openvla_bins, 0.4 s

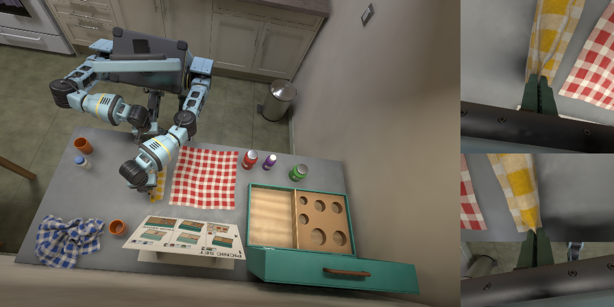R -392 -71 1124, -2 42 91, -100 6 -5, 3. L -368 155 1023, -2 41 91, 100 -7 5, 3. Base. Camera 1111, 13 -43 -90

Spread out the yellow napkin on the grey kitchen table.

97 138 144 128 116 133 11 98 139 144 127 117 132 0 128 128 128
